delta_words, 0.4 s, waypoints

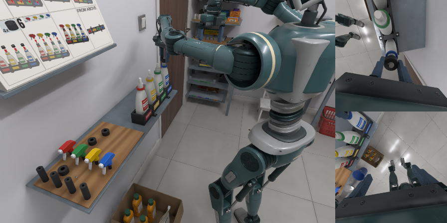R 210 256 992, 0 100 0, 88 0 48, 110. L -16 396 1122, -1 100 -1, -69 0 72, 35. Base. Camera 611, 0 56 83, 100 -1 0

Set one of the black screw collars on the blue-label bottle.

R right 0 L down 2 near 1 tipaway 0 close 8
